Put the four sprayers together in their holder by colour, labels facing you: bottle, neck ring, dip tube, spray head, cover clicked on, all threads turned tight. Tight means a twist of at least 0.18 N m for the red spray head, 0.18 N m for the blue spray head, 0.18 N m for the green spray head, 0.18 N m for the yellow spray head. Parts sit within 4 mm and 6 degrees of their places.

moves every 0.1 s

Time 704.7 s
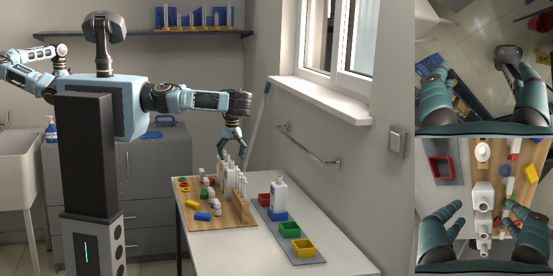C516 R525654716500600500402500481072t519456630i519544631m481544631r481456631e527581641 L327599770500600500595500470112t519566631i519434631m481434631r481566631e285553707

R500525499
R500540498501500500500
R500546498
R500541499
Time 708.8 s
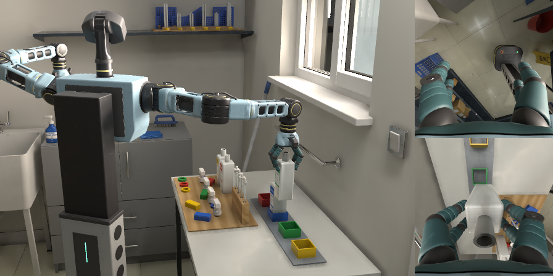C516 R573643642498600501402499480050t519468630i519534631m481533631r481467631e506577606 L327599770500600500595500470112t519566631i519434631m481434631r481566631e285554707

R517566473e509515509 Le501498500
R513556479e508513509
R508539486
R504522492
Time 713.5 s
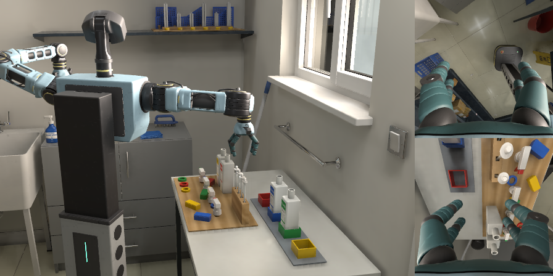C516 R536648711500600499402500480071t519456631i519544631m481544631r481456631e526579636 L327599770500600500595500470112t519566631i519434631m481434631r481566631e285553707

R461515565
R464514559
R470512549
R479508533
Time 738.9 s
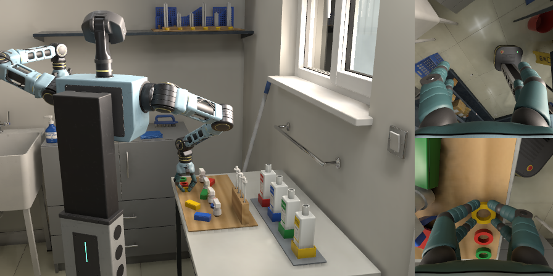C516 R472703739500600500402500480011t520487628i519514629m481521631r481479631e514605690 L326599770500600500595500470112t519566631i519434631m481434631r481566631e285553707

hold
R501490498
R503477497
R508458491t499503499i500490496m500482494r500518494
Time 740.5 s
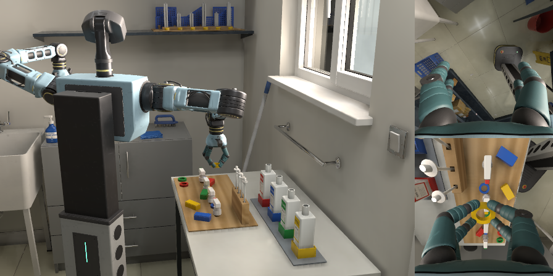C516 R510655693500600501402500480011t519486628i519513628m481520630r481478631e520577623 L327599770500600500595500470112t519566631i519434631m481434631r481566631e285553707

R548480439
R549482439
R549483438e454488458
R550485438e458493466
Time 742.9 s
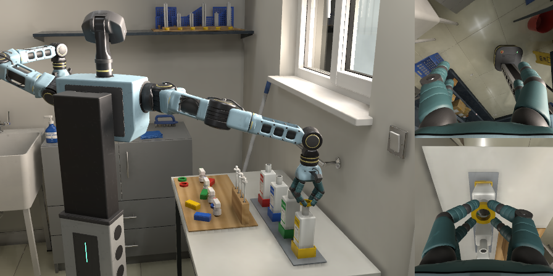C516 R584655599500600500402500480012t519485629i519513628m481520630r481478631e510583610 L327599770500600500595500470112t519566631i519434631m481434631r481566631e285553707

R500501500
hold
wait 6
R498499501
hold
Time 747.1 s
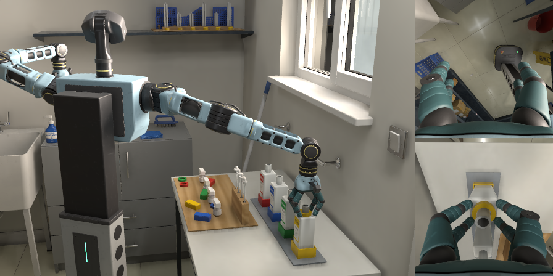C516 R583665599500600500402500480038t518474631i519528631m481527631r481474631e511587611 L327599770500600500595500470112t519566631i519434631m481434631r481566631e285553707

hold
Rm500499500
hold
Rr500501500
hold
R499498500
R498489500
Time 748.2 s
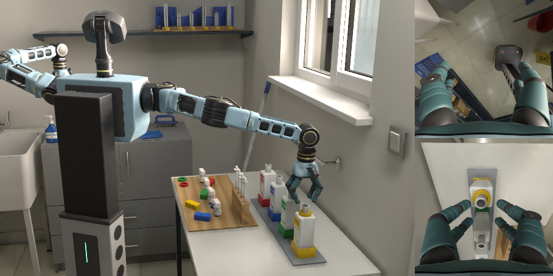C516 R581651603500600499402500480043t518470631i519529631m481529631r481471631e507581606 L327599770500600500595500470112t519566631i519434631m481434631r481566631e285553707

R467446542
R459459553
R455471559e472481483
R452483563e477488487
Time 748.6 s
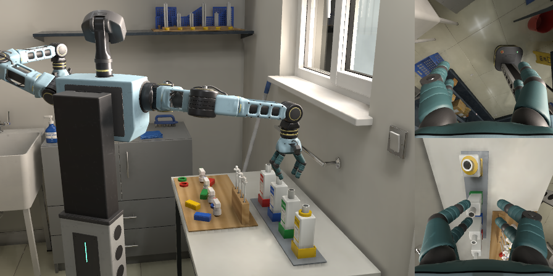C516 R568637620501600499402501480044t518470631i519530631m481529631r481470631e496571599 L327599770500600500595500470112t519566631i519434631m481434631r481566631e285553707

R451492565e483493491
R450499566e490495495
R450504565e497496499
R450508565e503497502
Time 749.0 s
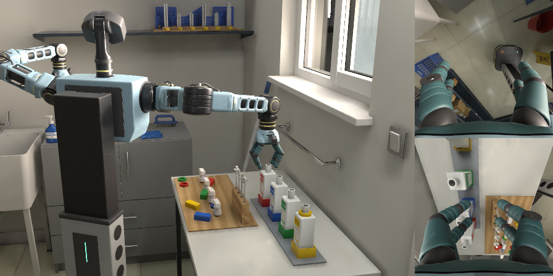C516 R552637642501600499402501480044t518470631i519530631m481529631r481470631e492568597 L327599770500600500595500470112t519566631i519434631m481434631r481566631e285554707

R450512565e511501506
R451514565
R451516565
R451517564
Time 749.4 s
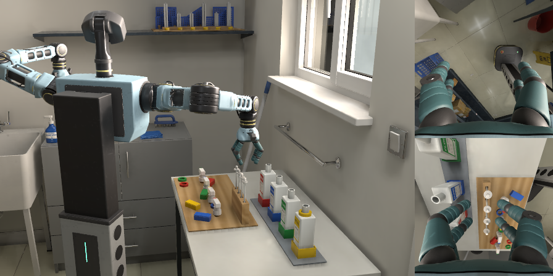C516 R536641665501600499402501480044t518470631i519530631m481529631r481470631e497568600 L327599770500600500595500470112t519566631i519434631m481434631r481566631e285554707

R451518564e538508529
R451519564e542513536
R451520563
R451521563
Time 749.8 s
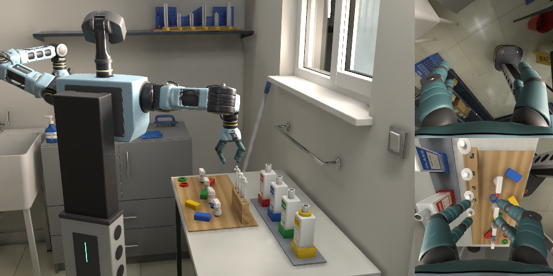C516 R520648686501600499402500480044t518470631i519530631m481529631r481470631e511571611 L327599770500600500595500470112t519566631i519434631m481434631r481566631e285554707

R452523562
R452525562
R453527562
R452528561
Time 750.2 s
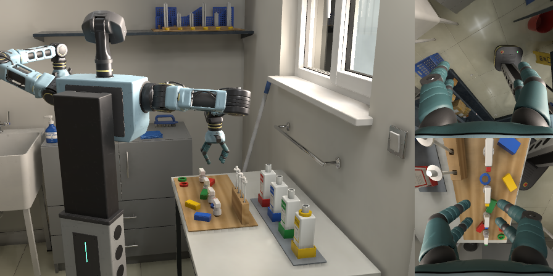C516 R505656708500600499402500480044t518470631i519530631m481529631r481470631e525578635 L327599770500600500595500470112t519566631i519434631m481434631r481566631e285554707

R453530560
R453532559e502527584
R454534558e493525582
R456536558e484526579
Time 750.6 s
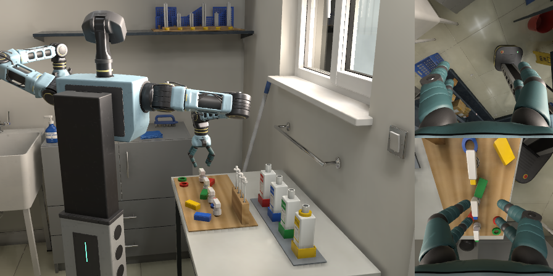C516 R490667728500600499402500480044t518470631i519530631m481529631r481470631e528587663 L327599770500600500595500470112t519566631i519434631m481434631r481566631e285553707

R457539557
R457542555
R459543553
R463541546
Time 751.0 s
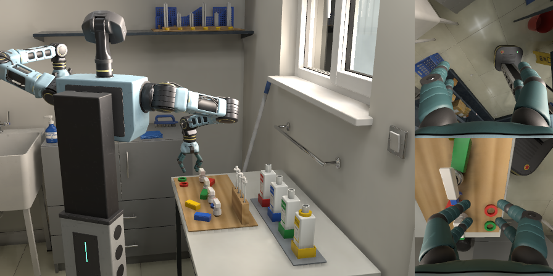C516 R476682747500600499402500480044t518470631i519530631m481529631r481470631e519597687 L327599770500600500595500470112t519566631i519434631m481434631r481566631e285554706

R470536538
R480525525
R489514513
R496506505
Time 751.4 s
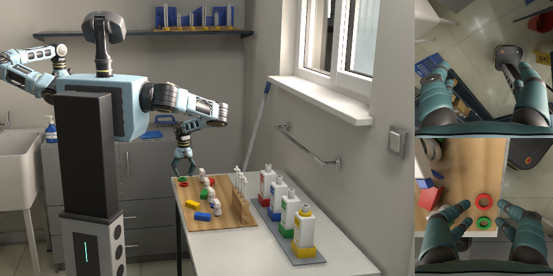C516 R469690756500600499402500480044t518470631i519530631m481529631r481470631e509604697 L326599770500600500595500470112t519566631i519434631m481434631r481566631e285553706

R499502501
hold
hold
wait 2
R501500498
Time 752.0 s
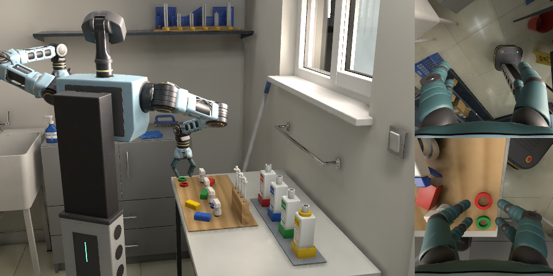C516 R469690756500600500402500480044t518470631i519530631m481529631r481470631e509604698 L326599770500600500595500470112t519566631i519434631m481434631r481566631e285554706

R502500498
hold
hold
hold
R501508499
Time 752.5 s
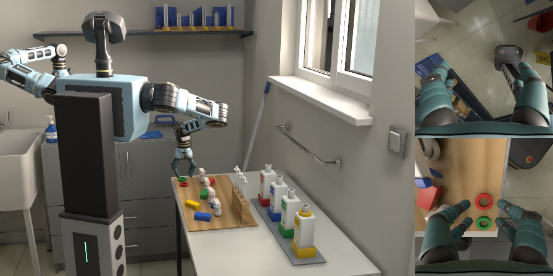C516 R469690756500600500402500480044t518470631i519530631m481529631r481470631e509604698 L327599770500600500595500470112t519566631i519434631m481434631r481566631e285554706

R501516499500501499500
R501525498
R501527499
R500525498
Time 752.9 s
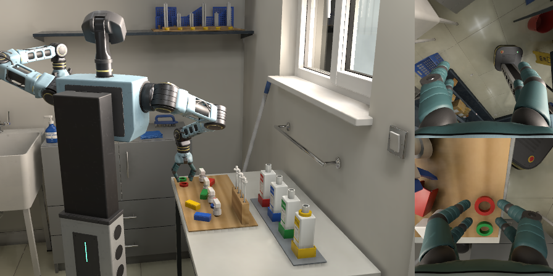C516 R470697756501600499402501481044t518470631i519530631m481529631r481470631e506608698 L327599770500600500595500470112t519566631i519434631m481434631r481566631e285554706

R500519499
R500512499
R501505499
hold
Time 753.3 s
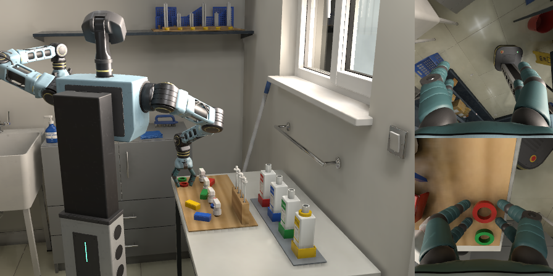C516 R470703756501600500402501481044t518470631i519530631m481529631r481470631e504610699 L327599770500600500595500470112t519566631i519434631m481434631r481566631e285554706

Rt500506500i500494500m500495500r500506500
Rt500512500i500488500m500489500r500512500
R501501499m500489500
Rr500507500
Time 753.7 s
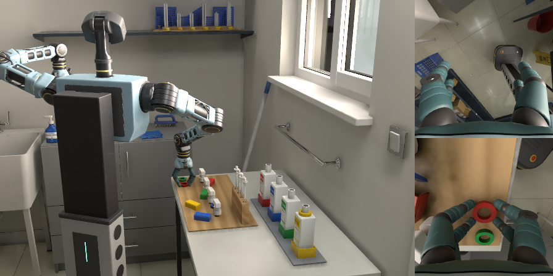C516 R470702756501600500402500481027t518479631i519523631m481523631r481478631e504610699 L326599770500600500595500470112t519566631i519434631m481434631r481566631e285554706

Rt500503499i500494498m500494498r500506498
R501501499t500508497i500486495m500485495r500514495
Rt500513495i500478491m500478491r500522491
hold
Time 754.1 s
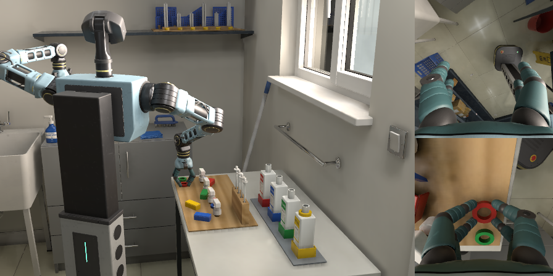C516 R470703756501600500402501481022t519482630i519520630m481521630r481480631e504610699 L326599770500600500595500470112t519566631i519434631m481434631r481566631e285554707

Ri500481493r500521491
Rt500510496i500484494r500522491
hold
hold
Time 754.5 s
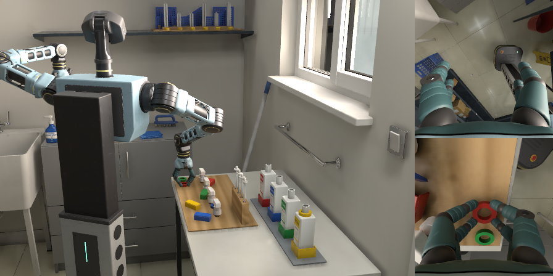C516 R470703756501600500402501481019t519483630i519518630m481521630r481480631e504610699 L326599770500600500595500470112t519566631i519434631m481434631r481566631e285554707

R501490498
R503478497
R510460494
R518448489e528471485
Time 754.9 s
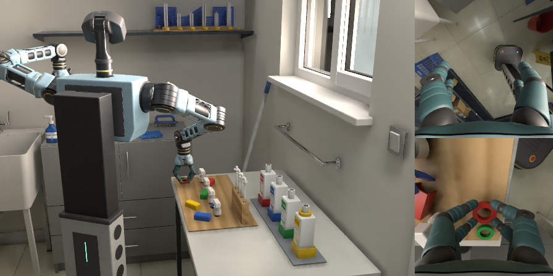C516 R471697755501600500402501481019t519483630i519518630m481521630r481480631e508607697 L326599770500600500595500470112t519566631i519434631m481434631r481566631e285554706

R530442483
R540442478
R548447473
R553452470
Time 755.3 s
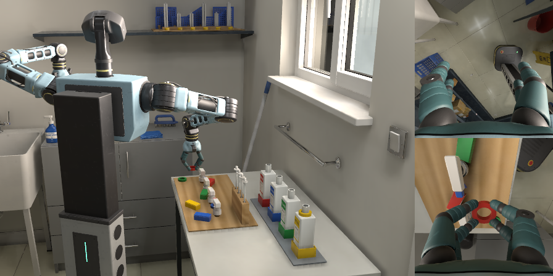C516 R482677749501600501402501481018t519484629i519518630m481518630r481483630e519596687 L327599770500600500595500470112t519566631i519434631m481434631r481566631e285553706

R557458468r500518492
R559461467
R561465466
R562468465
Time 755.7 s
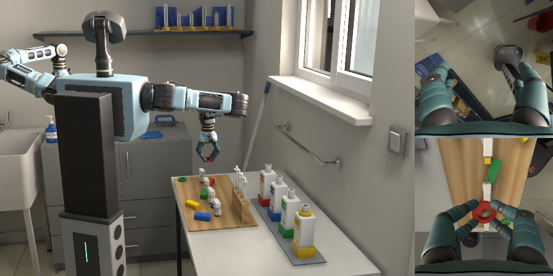C516 R502664738501600501402501481018t520484629i519518630m481518630r481483630e527588669 L327599770500600500595500470112t519566631i519434631m481434631r481566631e285553707

R564472464
R564474464
R565477464
R565480464
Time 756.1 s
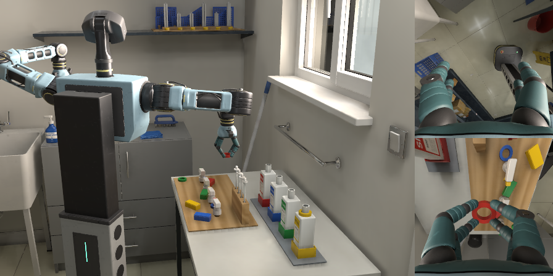C516 R523655726500600500402501481018t520484629i519518630m481518630r481483630e529582651 L327599770500600500595500470112t519566631i519434631m481434631r481566631e285553707

R566484463499500500500
R566488463i501483493m501483493r501517493
R566494463500500500500
R564499464
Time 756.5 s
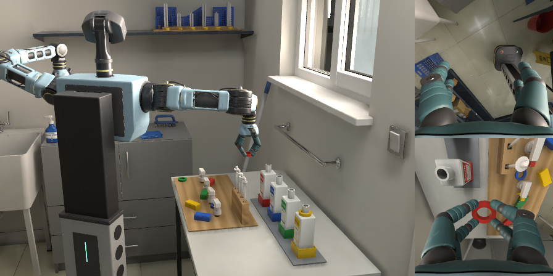C516 R546650714500600500402500481018t520483629i519518630m481518630r481483630e527579641 L327599770500600500595500470112t519566631i519434631m481434631r481566631e285553707

R555504469
R544507475
R530508482
R520507488
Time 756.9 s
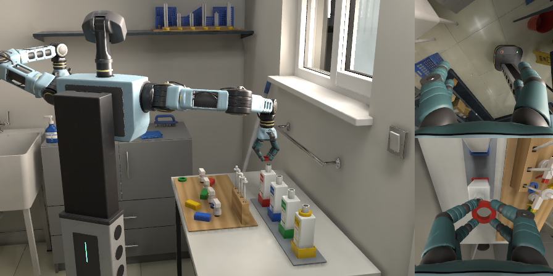C516 R562652704499600500402499481018t520483629i519518630m481518629r481483630e527578639 L327599770500600500595500470112t519566631i519434631m481434631r481566631e285553707

R510506494i501483493m501483493r501517493
R504506497i501483493m501483493r501517493
R501505499t498509497i501483493m501483493r501517493
R500504499i501483493m501483494r501517493
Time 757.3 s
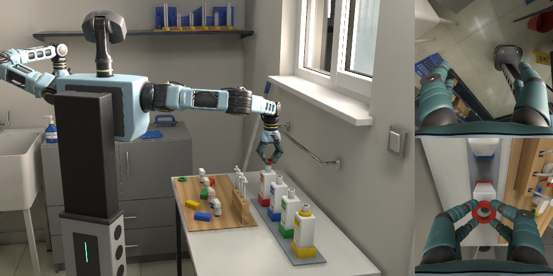C516 R565655703500600500402500481018t520483629i519518630m481518629r481483630e527579639 L327599770500600500595500470112t519566631i519434631m481434631r481566631e285553707

Ri502483493m502483494r502517493
R499501499i502483493m502484494r502517493
Ri502483493m502484493r502517493
R499500499i502483493m502484493r502517493
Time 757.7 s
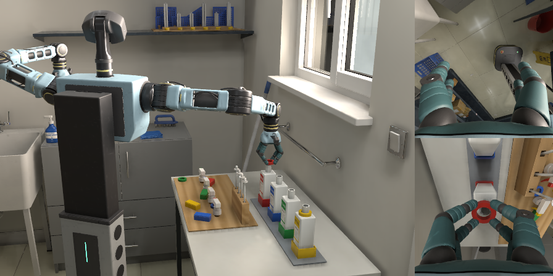C516 R565655703500600500402500481019t519483630i519518630m481517630r481483630e527579640 L327599770500600500595500470112t519566631i519434631m481434631r481566631e285553707

Ri502483493m502484493r502517493
Ri502483493m502484493r502517493
Ri502483493m502484493r502517493
Ri502483493m502484494r502517493
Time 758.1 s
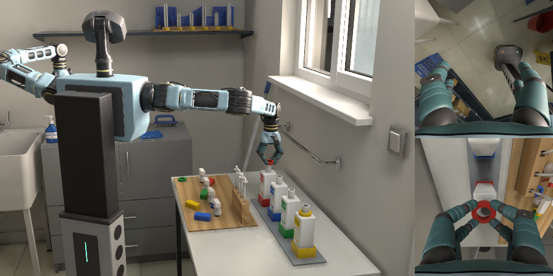C516 R565655703500600500402500481019t519482630i519518630m481517629r481483630e527579640 L327599770500600500595500470112t519566631i519434631m481434631r481566631e285553707

Ri502483493m502485494r502517493
Ri502483493m502485494r502517493
Ri502483493m502485494r502517493
Ri502483493m502485494r502517493
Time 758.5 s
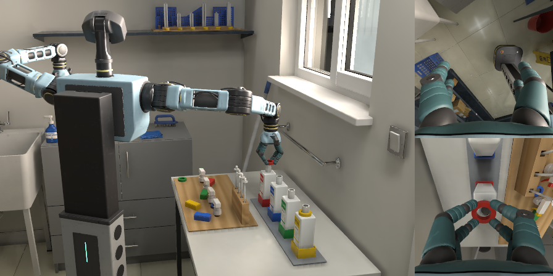C516 R565655703500600500402500481019t519482630i519518630m481517629r481483630e527579640 L327599770500600500595500470112t519566631i519434631m481434631r481566631e285553707

R498499500i502483493m502485494r502516493
R497500500i502483493m502485494r502516493
R497500501500499500500i502483493m502485494r502516493
Ri502483493m502485494r502516494
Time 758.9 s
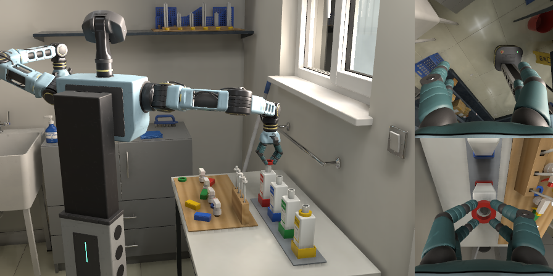C516 R564656703500600500402500480020t519482630i519518630m481517629r481484629e527579640 L327599770500600500595500470112t519566631i519434631m481434631r481566631e285553707

R499500500i502482493m502485494r502516494
R499501499i502482493m502485494r502516494
R499502499i502482492m502485494r502516493
R499503499i502482492m502485494r502516493
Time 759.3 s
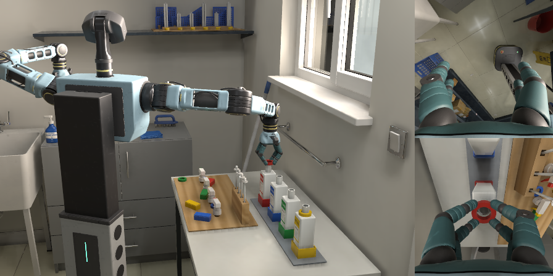C516 R564656703500600500402500480020t519482630i519518630m481517629r481484630e527579640 L327599770500600500595500470112t519566631i519434631m481434631r481566631e285553707

R499504499i502482492m502485494r502516493
R500505499i502482493m502485494r502515494
R500506499i502482492m502485494r502515494
R500506500i502482492m502485494r502515494
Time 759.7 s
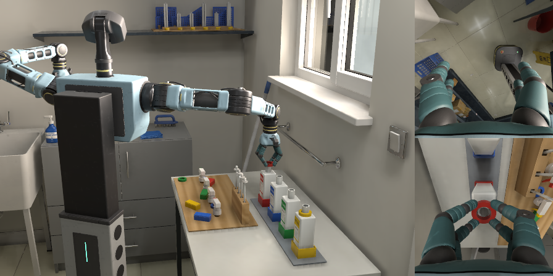C516 R564658703500600500402500480020t519482630i519519630m481517629r481484629e527579640 L327599770500600500595500470112t519566631i519434631m481434631r481566631e285553707

R499497499i502482492m502485494r502515494
Ri502482493m502486495r502515494
Ri502482493m502486495r502515494
Ri502482493m502486495r502515494
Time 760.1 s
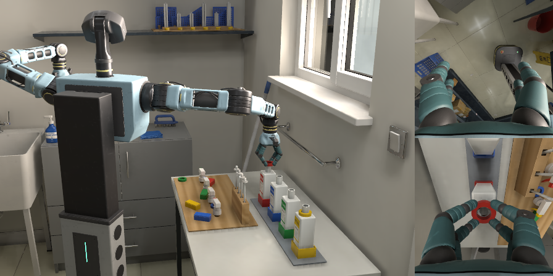C516 R564657703500600500402500480020t519482630i519518630m481517629r481484629e527579640 L327599770500600500595500470112t519566631i519434631m481434631r481566631e285553707

Ri502482493m502485495r502515494
Ri502482493m502485495r502515494
Ri502482492m502485494r502515494
Ri503482493m503485494r503515494
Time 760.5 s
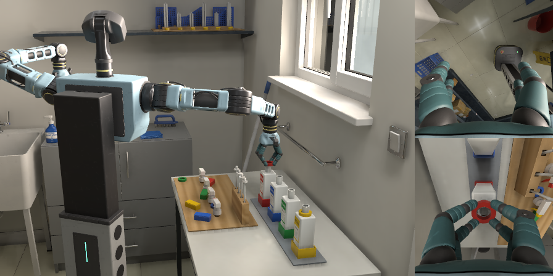C516 R564657703500600500402500480020t519482630i519518630m481517630r481484629e527579640 L327599770500600500595500470112t519566631i519434631m481434631r481566631e285553707

R500499500i503482493m503485494r503515494
R500499501i503482493m503486494r503515494
Ri503482493m503486494r503515494
Ri503482493m503486494r503515494
